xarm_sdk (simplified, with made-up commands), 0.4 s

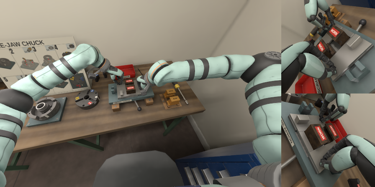R 475 -49 91, -1 -1 -100, 86 50 -1, 0, tips 13 32 104, 13 49 106, 5 37 54. L 533 72 92, 0 2 -100, -9 100 2, 0, tips 11 -29 104, 13 -47 106, 6 -37 56. Base. Camera 158 -9 489, 59 -7 -80, -9 -100 1
right.set_servo_cartesian([475.4, -49.4, 91.0, -179.5, 0.3, 120.1])
right.set_gripper_position(0)
right.move_thumb(13.1, 31.7, 103.9)
right.move_index(13.2, 49.2, 105.8)
right.move_middle(5.5, 36.8, 53.7)
left.set_servo_cartesian([533.0, 72.2, 91.8, 179.0, 0.3, -174.9])
left.set_gripper_position(0)
left.move_thumb(11.2, -29.4, 104.2)
left.move_index(13.4, -47.0, 106.1)
left.move_middle(5.6, -37.1, 55.8)
base.move(0.0, 0.0, 0.0)

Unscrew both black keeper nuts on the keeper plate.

right.set_servo_cartesian([474.5, -49.7, 91.8, -179.9, 0.0, 168.5])
right.move_thumb(14.8, 41.2, 100.4)
right.move_index(15.9, 35.7, 101.2)
right.move_middle(5.5, 37.8, 52.9)
left.set_servo_cartesian([531.7, 73.2, 91.6, 179.5, 0.2, -126.7])
left.move_thumb(13.4, -38.9, 101.5)
left.move_index(15.4, -34.6, 101.8)
left.move_middle(5.6, -37.2, 53.0)
base.move(-0.2, 0.0, 0.0)
